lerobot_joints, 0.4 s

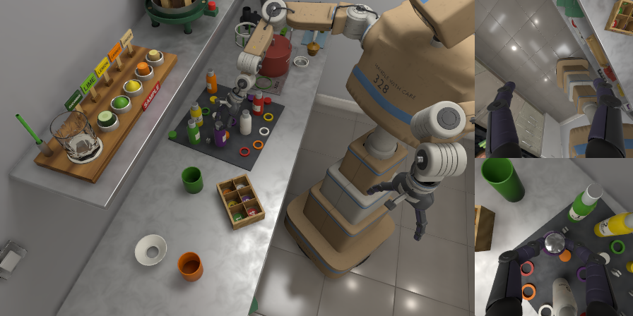R joints 89 54 -120 85 -36 -19 -140, 517 -453 152, 49 -10 -86, -20 -98 0, 24, tips 0 -19 145, 0 21 146. L joints 139 8 -145 62 -81 62 -146, 455 279 488, 0 0 -100, 0 -100 0, 126, tips 0 75 146, 0 -74 147. Torso joints 650. Base. Camera 970 359 1260, -31 -47 -83, -82 57 -1
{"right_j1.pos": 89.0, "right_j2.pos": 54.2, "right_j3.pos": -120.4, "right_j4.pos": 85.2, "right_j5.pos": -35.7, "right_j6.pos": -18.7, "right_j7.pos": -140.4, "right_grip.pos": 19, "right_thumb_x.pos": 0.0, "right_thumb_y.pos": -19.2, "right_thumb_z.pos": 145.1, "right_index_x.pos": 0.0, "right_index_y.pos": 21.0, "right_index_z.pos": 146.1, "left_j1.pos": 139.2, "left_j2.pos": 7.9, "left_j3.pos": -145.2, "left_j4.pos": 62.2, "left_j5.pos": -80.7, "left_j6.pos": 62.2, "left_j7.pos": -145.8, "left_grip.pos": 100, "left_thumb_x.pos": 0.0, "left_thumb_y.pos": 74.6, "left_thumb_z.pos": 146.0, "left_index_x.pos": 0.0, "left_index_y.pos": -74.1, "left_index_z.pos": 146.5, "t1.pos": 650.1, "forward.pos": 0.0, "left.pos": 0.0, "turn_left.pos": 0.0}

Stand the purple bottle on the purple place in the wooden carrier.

{"right_j1.pos": 96.2, "right_j2.pos": 48.4, "right_j3.pos": -118.6, "right_j4.pos": 90.9, "right_j5.pos": -47.3, "right_j6.pos": -20.7, "right_j7.pos": -129.2, "right_grip.pos": 7, "right_thumb_x.pos": 0.0, "right_thumb_y.pos": 3.2, "right_thumb_z.pos": 134.2, "right_index_x.pos": 0.0, "right_index_y.pos": -13.7, "right_index_z.pos": 128.3, "left_j1.pos": 139.3, "left_j2.pos": 7.4, "left_j3.pos": -146.1, "left_j4.pos": 61.5, "left_j5.pos": -80.6, "left_j6.pos": 63.1, "left_j7.pos": -146.5, "left_grip.pos": 100, "left_thumb_x.pos": 0.0, "left_thumb_y.pos": 74.6, "left_thumb_z.pos": 146.0, "left_index_x.pos": 0.0, "left_index_y.pos": -74.1, "left_index_z.pos": 146.5, "t1.pos": 647.7, "forward.pos": -0.1, "left.pos": -0.1, "turn_left.pos": 0.0}
